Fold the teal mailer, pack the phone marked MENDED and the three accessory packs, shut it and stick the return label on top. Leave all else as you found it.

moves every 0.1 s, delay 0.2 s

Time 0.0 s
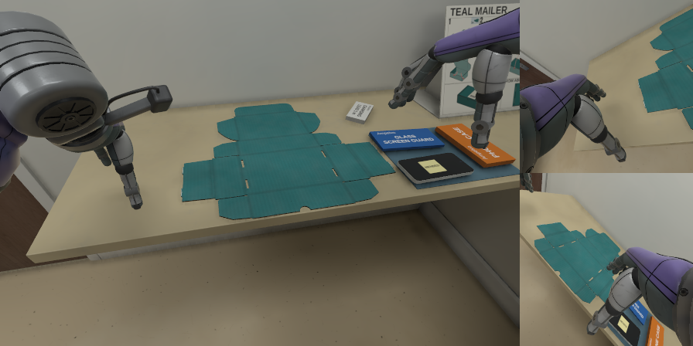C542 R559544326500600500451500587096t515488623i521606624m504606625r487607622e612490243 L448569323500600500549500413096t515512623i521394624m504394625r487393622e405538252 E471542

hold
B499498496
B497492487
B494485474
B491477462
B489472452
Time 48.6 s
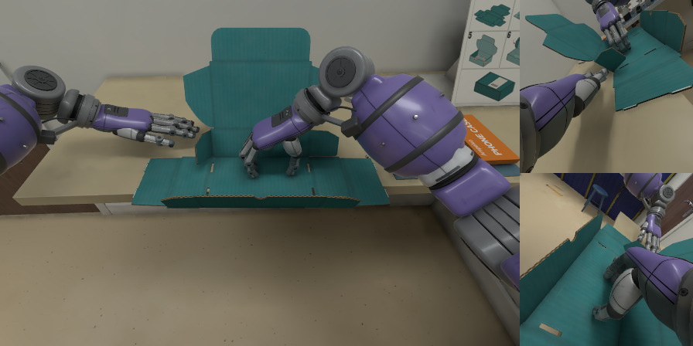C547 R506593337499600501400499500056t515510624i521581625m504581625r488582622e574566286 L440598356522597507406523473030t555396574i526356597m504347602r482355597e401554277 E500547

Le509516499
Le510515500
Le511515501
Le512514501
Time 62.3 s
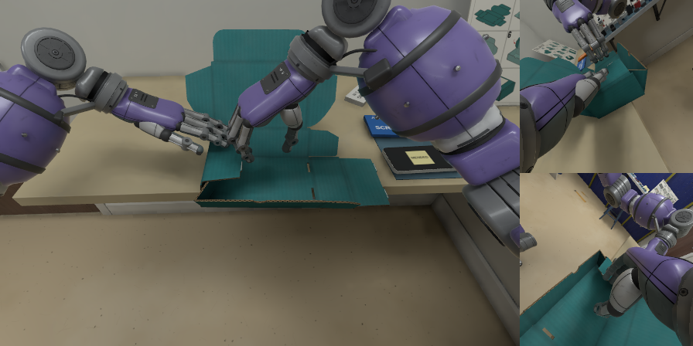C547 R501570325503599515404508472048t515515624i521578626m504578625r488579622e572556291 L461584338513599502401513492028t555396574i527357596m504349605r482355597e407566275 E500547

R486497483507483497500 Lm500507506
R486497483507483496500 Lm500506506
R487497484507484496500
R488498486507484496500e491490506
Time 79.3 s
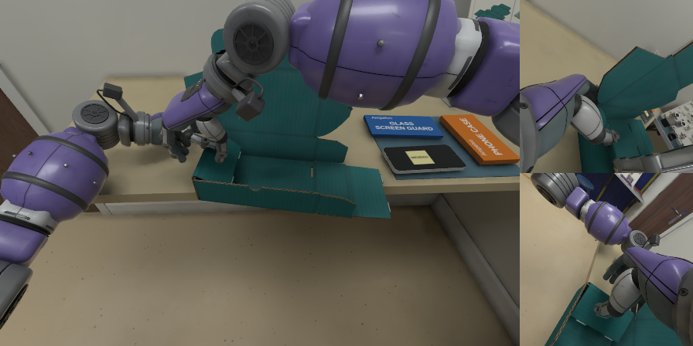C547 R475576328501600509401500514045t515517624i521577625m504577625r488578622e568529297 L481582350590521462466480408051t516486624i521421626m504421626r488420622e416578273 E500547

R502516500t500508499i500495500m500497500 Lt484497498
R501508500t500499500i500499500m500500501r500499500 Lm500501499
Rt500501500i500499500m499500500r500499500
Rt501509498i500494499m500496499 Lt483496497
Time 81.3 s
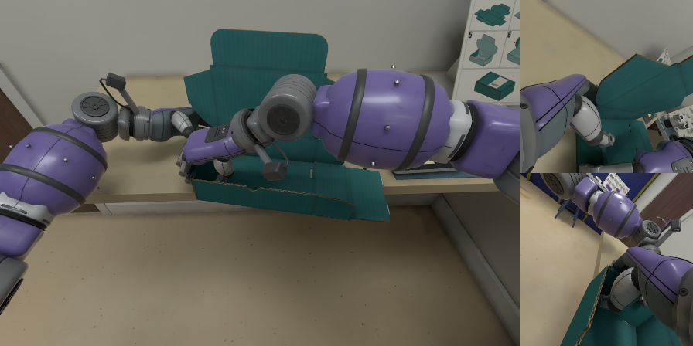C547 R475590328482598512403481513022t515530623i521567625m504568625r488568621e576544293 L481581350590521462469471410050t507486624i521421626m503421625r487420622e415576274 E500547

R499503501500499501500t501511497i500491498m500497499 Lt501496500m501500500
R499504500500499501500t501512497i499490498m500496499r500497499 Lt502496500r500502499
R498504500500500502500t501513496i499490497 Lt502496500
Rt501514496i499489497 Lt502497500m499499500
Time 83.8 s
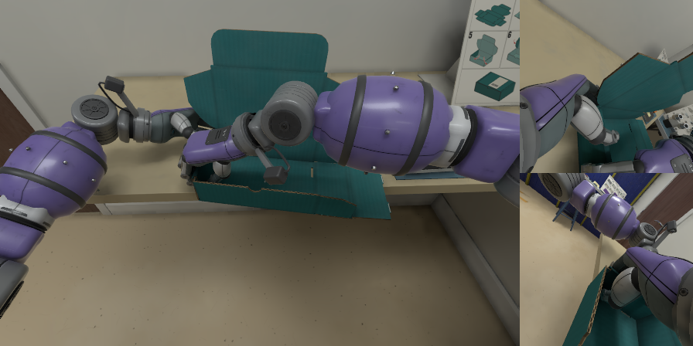C547 R474591328479597512403477512004t516541621i522559624m504560624r488561621e576545293 L480582349590521462467476408050t517485624i521421626m504420625r487420622e415577272 E500547

L501508498506502497500t496501500
L501509498506502498500t493502500
L501509498504501499500t490502500m501501500
hold
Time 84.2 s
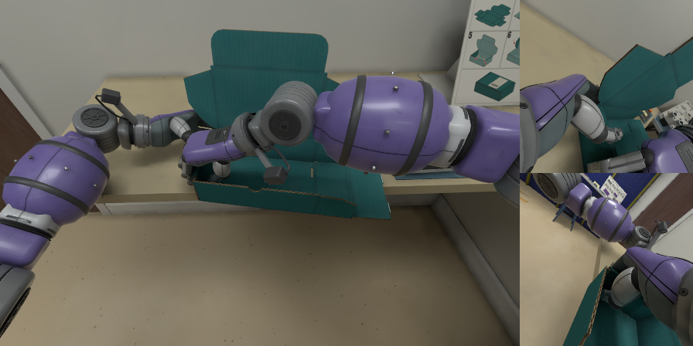C547 R474591328478597512403477512004t515541621i521559624m504560624r488561621e576545293 L480583349590521462464486408050t524484624i521421626m504420625r488421621e417579272 E500547

Lt487503500r500499500
Lt485503500m500501500
Rt502518492m500493496r500497499 Lt484503500
Lt482503499
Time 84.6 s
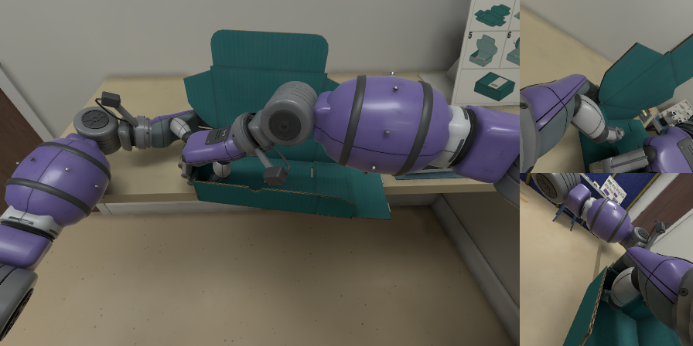C547 R474591328478597512403477512004t515541621i521559624m504560624r488561621e576545293 L480583349590521462464487408050t524485624i521421626m505420625r488420621e417579272 E500547

Lt480502499
Lt479502499m499501500
R501503501 Lt477502498
R501502501 Lt476502497
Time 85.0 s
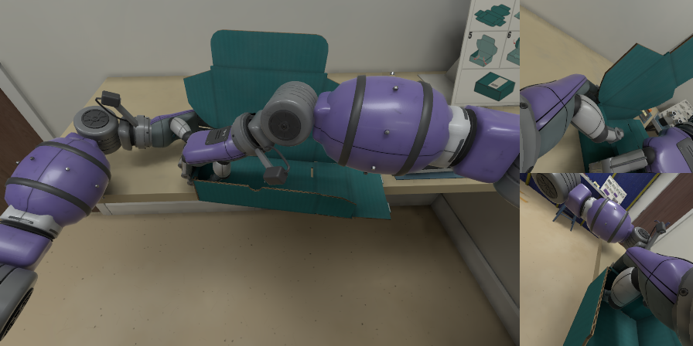C547 R474591328478597512403477512004t515540621i521559624m504560623r488561621e576545293 L480582349590521462464487408050t523485625i521421626m504420625r488420621e417579272 E500547

R500502501t501514495i499488495m501494497 Lt475501497
R499501501499500498500t501511497i499490496m501495498r500498499 Lt474501497
R499500501t500506498i500494498m500497499r500499500 Lm501501500
R499500501t500502499i501500500m499500500r500501500 Lt475501496
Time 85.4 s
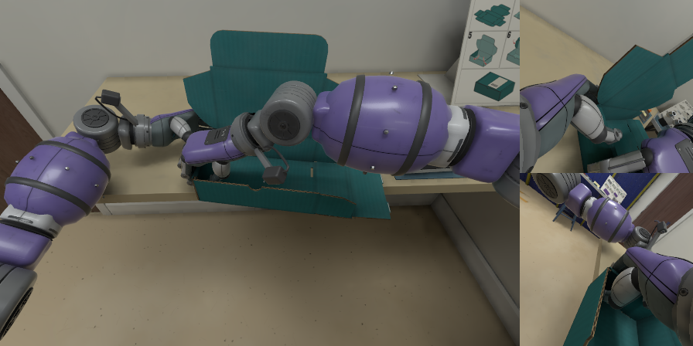C547 R473591328479597512403478512005t515539622i520558624m505559623r488560621e575545294 L481582349590521462464486408050t519486625i521421626m503421625r488420621e417579272 E500547

R499500501t500501499i501501500m499501500
Ri500501500m500501500
Lt476501496
Lt475501496
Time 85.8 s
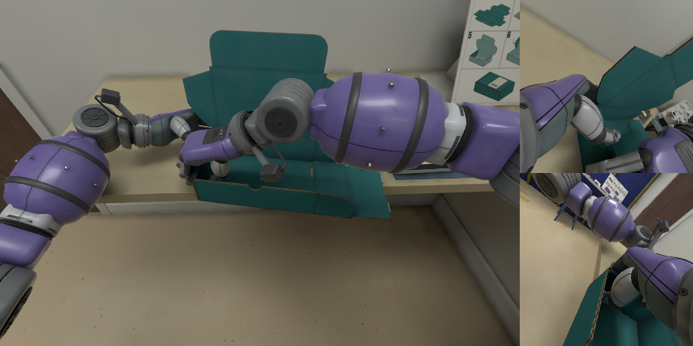C547 R473591328480597511403479512008t515538622i521560624m504560624r488561621e575545294 L480582349590521462464486408050t518486624i521421626m504421625r488420621e417579272 E500547

Ri500499500
hold
Rt500503499 Lt475501496
hold
Rt501504498 Lt474501496m499500500
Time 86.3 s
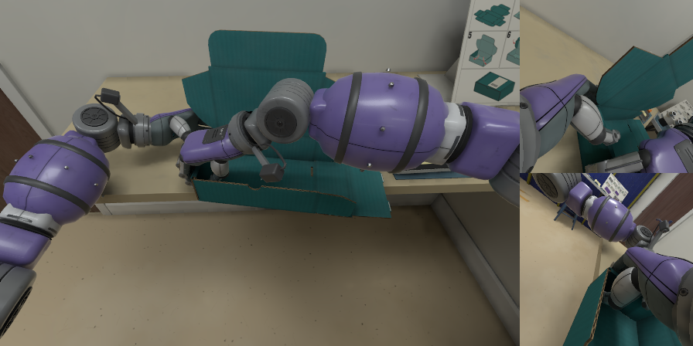C547 R473591328480597511403479512008t515537622i521560624m504561624r488561621e575545294 L480582349590521462464486408050t517486624i521421626m504421625r488420621e417579272 E500547

R498499501
Lt475501496
Rt500505498 L500512497t475501496
Rt500499501i500502501m500502502r500502501 Lm501500500
Rt500497501i500501500m500502501r500497501 Lt476501496
Rt500501500i500498499m500501500r500496501
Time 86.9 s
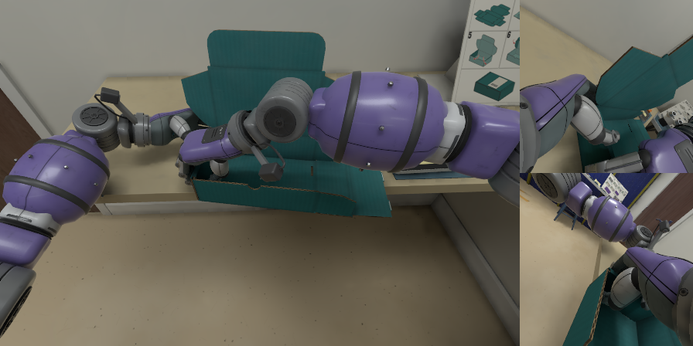C547 R473590328480597511403479512008t515537622i521560624m504561624r488561621e574544294 L480581349590521462464486408050t516486624i521421626m503421625r488420621e416579272 E500547

Rt500495501i500501500m500500501r500501500
R500501501500500499500t500495502i500502501m500500501
L500511498t477501496
R499501501500500500500t500499501 L499508502498500501500
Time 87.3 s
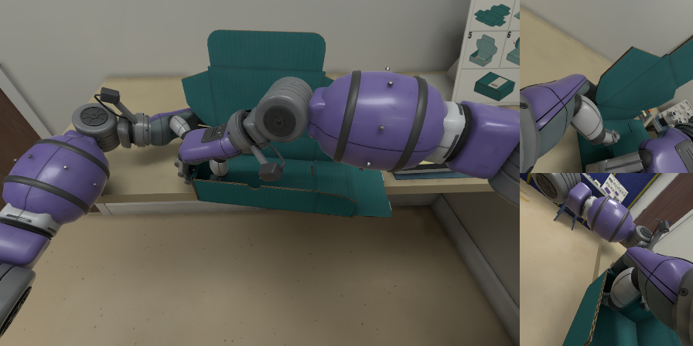C547 R473590328480597512403479512013t515533623i521560625m504562625r488561622e574544294 L480581349590521462464486408050t516486624i521421626m504421625r488420621e416579272 E500547

R499502501500500501500t500504500i500497500m500496500r500496500 L498504506494499503500
Rt500506498i500498499m500498499r500496500 L497499511490497504500
R500502501500500501500t501513496i500494498m500496498r500495500 L495495514488497505500t483498497
Rt500504500i500496500m500496500r500499500 L490494513491497504500t489494498
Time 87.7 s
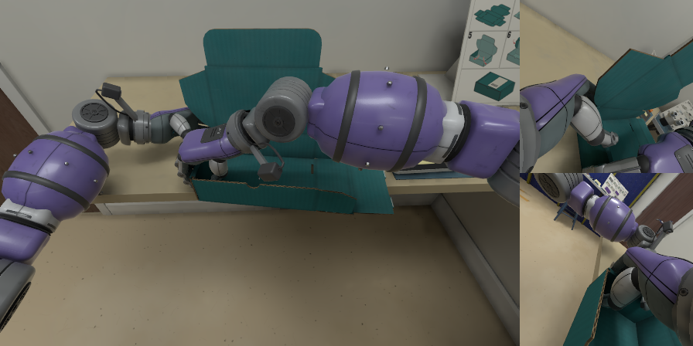C547 R473590328480597512403479512015t515531625i521561625m504562626r488562622e574544294 L480581350590521461465480408054t511489624i521421626m504421625r488420621e416577274 E500547

R501501500t501509498i500495499m500496499r500496499 L482494511494497502500t495493499
R502501500t503519492i499490496m500494497r501494498 L468495509496495501500t500494500
R502502500t504528487i499486494m501491496r501492497 L456494509496495501500t502495501
L450494509497494502500t508497502
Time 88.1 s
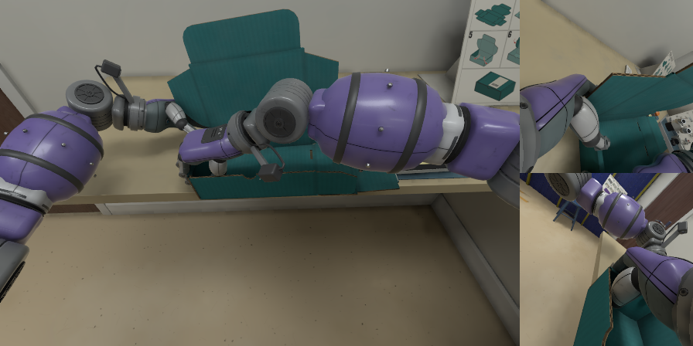C547 R472590328479597512403478512008t515536624i521558625m504559626r487561623e574545294 L477578355590521463471466411052t498488622i521421626m504421625r488420621e415572277 E500547

R500501499500499501500i499486494 L453493506497494501500t514501502e482485497
R500501498500497500500t502526488i499485494r500498499 L459493497496493501500t514502502
R499500497500496500500 L466493489495492501500
R498500495500495500500 L470493483495491502500t504501500
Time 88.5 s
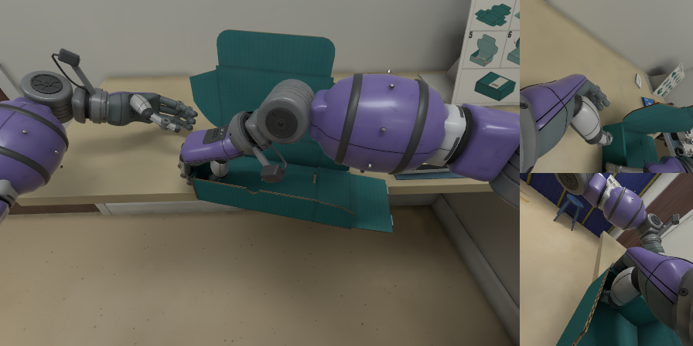C547 R473591328479597512403477511004t516538623i521557624m505556624r488556621e575545293 L456576358593521470480460410049t509484624i521421626m504421625r488420621e407565275 E500547

R497501495500495500500 L474493481496492502500
R497501496500495500500 L482494480497492501500
R498501496500495500500 L490496480498493500500
R498501496500495500500 L494497480499493499500
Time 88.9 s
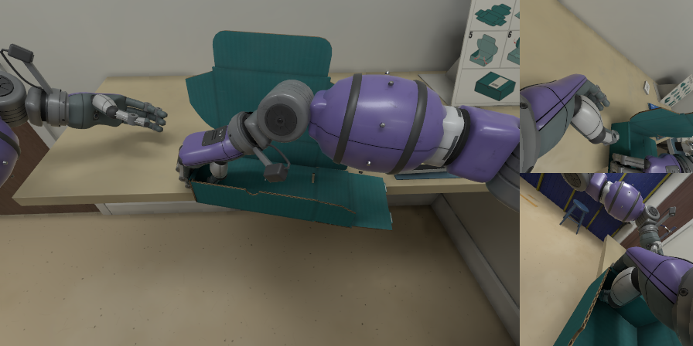C547 R472591326478597510403478504004t517538623i521558625m505556624r488556621e574546293 L444573352596522481492454411050t515486624i521421626m504421625r488420621e396566264 E500547

R498500496500495500500 L494497480499493499500
R497500495500494500500 L493497479499493500500
R498501496500495500500 L494497480499493500500
R499501498 L494498480499493500500
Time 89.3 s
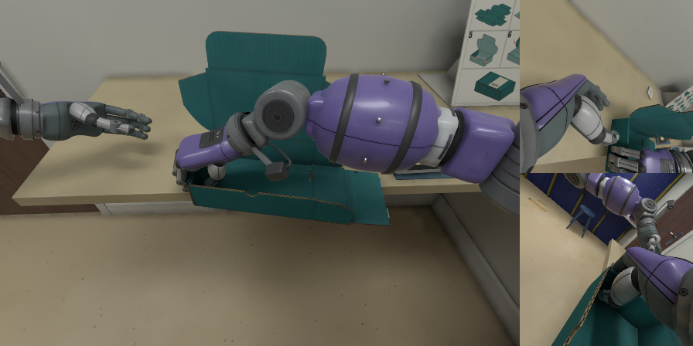C547 R471591324477597509403478497004t517538623i521558625m505556624r488556620e573547294 L442571344597521491502453412050t515486624i521421626m504421625r488420621e388565251 E500547

L494498480499493500500
L494497480499493500500e483481471
Rt500526488i499484493r500499500 L495497482499494500500
L497499489
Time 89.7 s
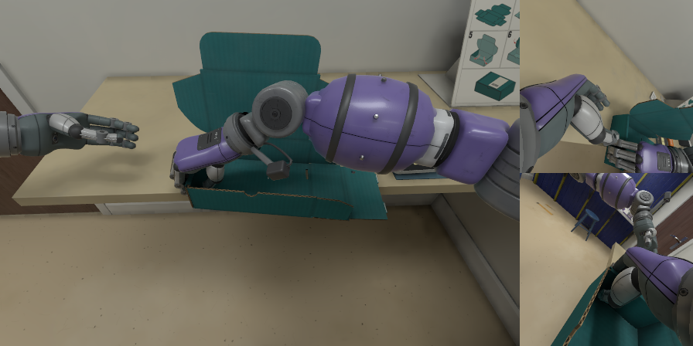C547 R471591323477597508403478494004t517538623i521558625m505556624r488556620e573548294 L439570337598521500510452413050t515486624i521421626m504421625r488420621e383562242 E500547

hold
hold
hold
R500500500500500499500t499523489i499486494m500495497
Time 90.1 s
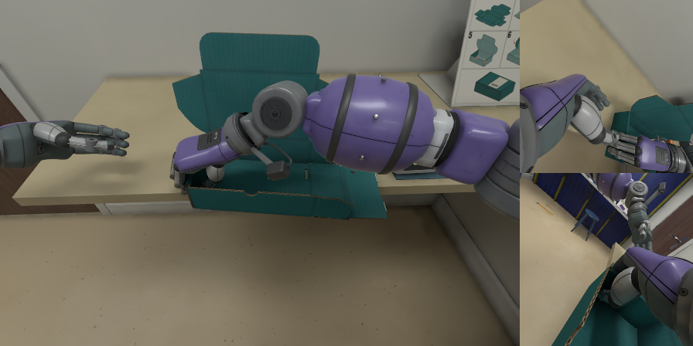C547 R471591323477597508403478494004t517538623i521558625m505556624r488556621e573548294 L438570332598521505515451414050t515486624i521421626m504421625r488420621e379557235 E500547

R500499500500501498500t499516494i499491497m500496499r500499500
R499499501500501498500t500505498i500497499m500499499r500499500
R499499501500501498500t500499500i500501500m500501500r500501500 L500500500501501500500m500499500
R499498500500501498500t500499500i500501500m500501500r500502500 L502498500504505502500
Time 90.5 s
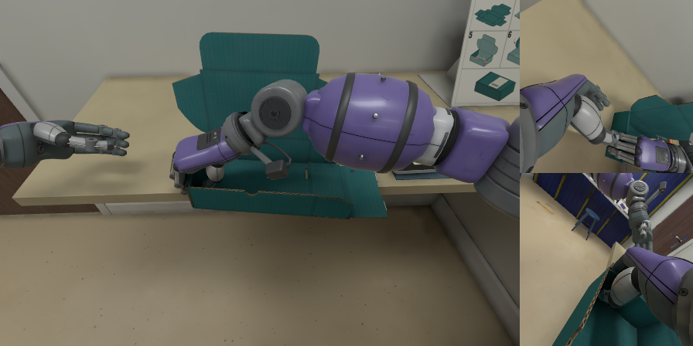C547 R471591323479597508402479494004t516538623i521558625m505557624r487556621e572547294 L438570332598521505515451414050t515486624i521421626m504421625r488420621e379557235 E500547

R500498500500501498500t500501500r500501500 L505497501508511505500i500499500
R500498500500501498500t500500499i500501500m500501500r500501500 L506497502511514506500
R500499500500502498500t500498500i500503500m500503500r500503500 L506497502512515506500t500501500
R499498500t499490500i500509500m500508500r500509500e499492502 L506497501512514506500
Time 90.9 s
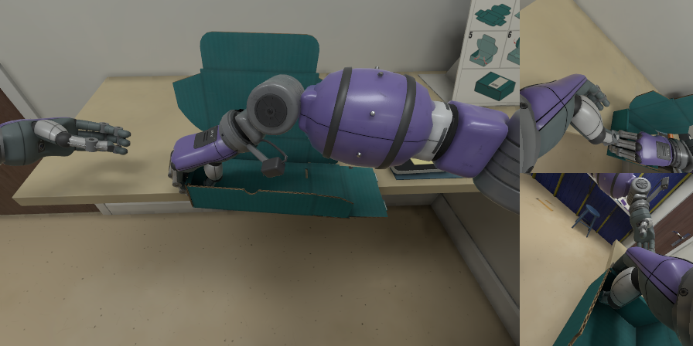C547 R471590323481598508402482496008t517536624i521560625m505558625r487557621e572545295 L439569332597524499510456411051t515486624i521421626m504420625r488420621e380559237 E500547

R499498500500501498500t499494500i500504500m500504500r500505500e498491502 L507496500511514506500r500499500
R500497500500501497500t499492500i500507500m500507500r500509500e497493502 L507497501511514507500
R500495500500502497500t499497500i500503500m500504500r500504500 L507497501511515507500m500499500
R499486501500502494500t500494501i500505501m500506501r500507500 L507497501511515506500
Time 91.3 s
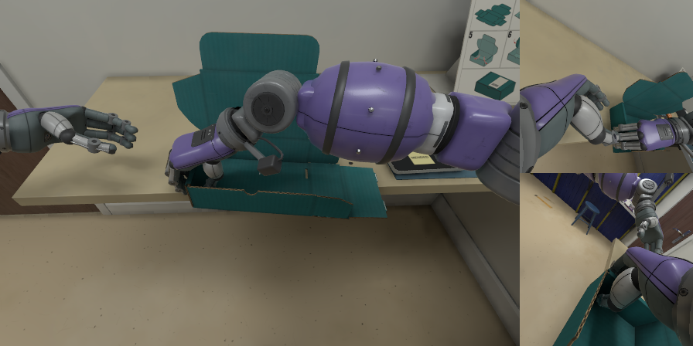C547 R471589323484598509401484498021t516529624i521566625m504564625r487564621e571543295 L441568332593534484493472404052t515486624i521420626m504420625r488420621e384563244 E500547

R497475502500502491500t500496501i500502501r500503500 L506496501511514506500t500501500i500499500
R497466503500504491500t500496500i500502500m500504500r500504500 L506496501511514506500
R500462504500506493500t500498500e493468503 L507496500512514506500r500499500
R509467506500506496500t500498500i500502500m500502500r500502500e502474500 L508497500511514506500
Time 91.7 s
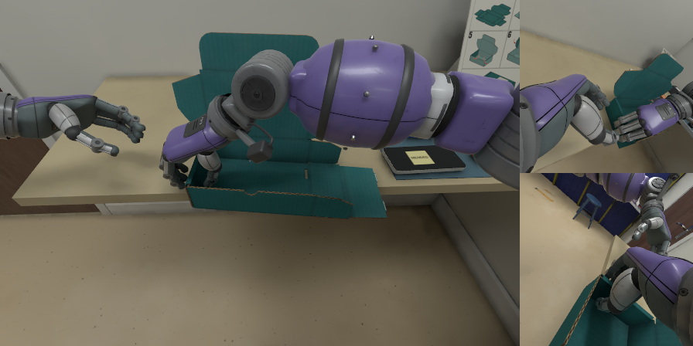C547 R470582324495599509400494501033t515523624i521571626m504570626r487571621e566534298 L444567332583548470473488405053t515487624i521419626m504419625r488419621e389565253 E500547

R519473508500505498500t500498500i500503500m500502500r500502500e511482497 L507496500511514507500i500499500m500499500
R533480510t500498500e524491493 L507496500511515507500
R542484509e533496489 L507496500511514506500t500501500r500499500
R551490506499500500500e537499486 L508496500511515506500
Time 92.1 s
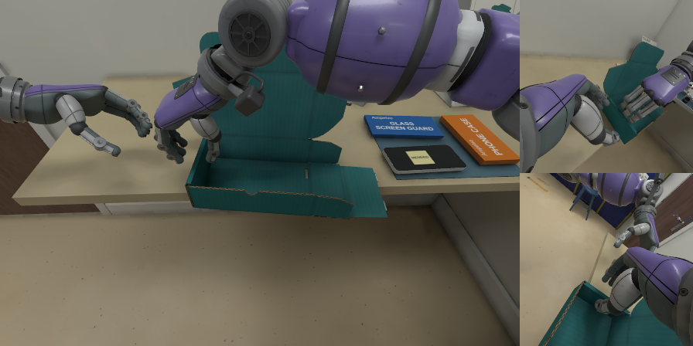C547 R474570326500600509400500508037t515521624i521573626m504573625r487573621e568526297 L446566331573558464456498410054t515487624i521419626m504419625r488418621e392564259 E500547

R553494502498500500500 L508496500512514506500
R554498500497500499500 L508497500512514506500
R554498499 L507497499511514507500i500499500m500499500
R555498499498500500500e536503476 L507496499511515507500
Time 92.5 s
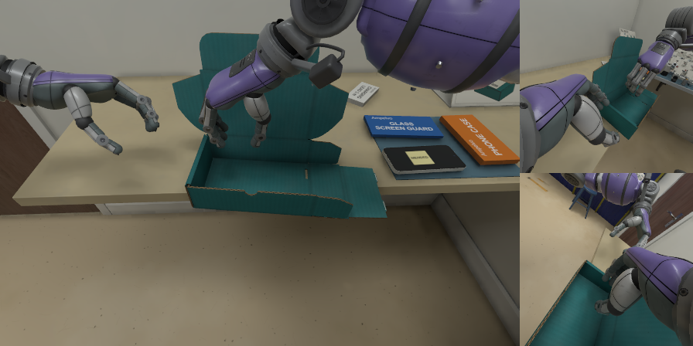C547 R494566329500600508400499509039t515520624i521574625m504574625r487574621e583526291 L449565331559570461438508422055t514488624i521418626m504418625r488418621e395562265 E500547

R556498498497500500500e535503474 L508496499511515506500t501501500r500499500
R554498499e529502475 L508497499511514506500
R555498499497500500500e527502475 L507496499512514506500
R553497499e524501475 L507496499511514506500t500501500
